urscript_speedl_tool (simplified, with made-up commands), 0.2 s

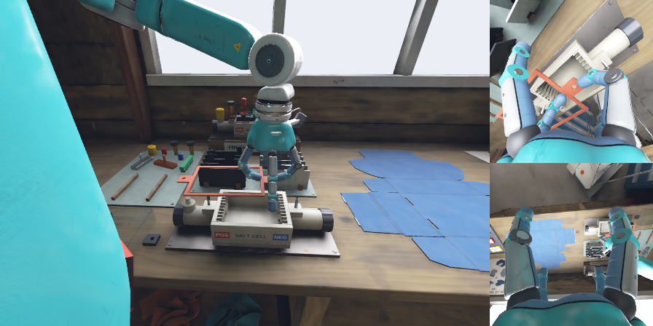R 254 -156 140, 0 100 0, -61 0 79, 126, tips 0 -73 123, 72 0 123, 0 72 123, -72 0 123. L 46 219 338, -1 100 0, 100 1 -2, 27, tips 0 20 111, 75 0 121, 0 -20 111, -84 0 118. Base. Head 53 28. Camera 324, 0 47 88, 100 0 0

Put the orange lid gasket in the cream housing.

right: speedl(in_tool([0.000, 0.000, 0.000, 0.00, 0.00, 0.00]), a=5)
right: rq_move(0)
right: set_thumb([0.000, 0.000, 0.000])
right: set_index([0.000, 0.000, 0.000])
right: set_middle([0.000, 0.000, 0.000])
right: set_ring([0.000, 0.000, 0.000])
left: speedl(in_tool([-0.072, 0.166, -0.001, -0.02, -0.01, 0.11]), a=5)
left: rq_move(231)
left: set_thumb([0.000, 0.000, 0.000])
left: set_index([0.000, 0.000, 0.000])
left: set_middle([0.000, 0.000, 0.000])
left: set_ring([0.000, 0.000, 0.000])
set_base([0.000, 0.000, 0.00])
set_head([0.00, 0.00])
